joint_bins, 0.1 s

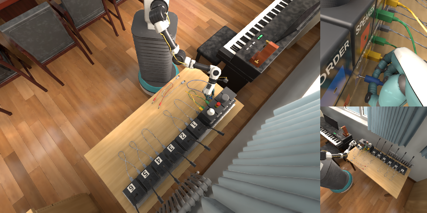R joints 34 23 57 -25 -88 128, 504 -573 34, 35 -29 -89, -65 -76 0, 2, tips 18 34 106, 18 57 108, 7 45 63, -10 43 56, -22 42 51. Torso joints 325. Base. Camera 151 -1120 1199, -4 34 -94, 99 12 0

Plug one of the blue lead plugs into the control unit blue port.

129 128 127 128 129 128 0 128 128 128 128 128 128 128 128 128 128 128 128 128 128 128 128 128 128 128
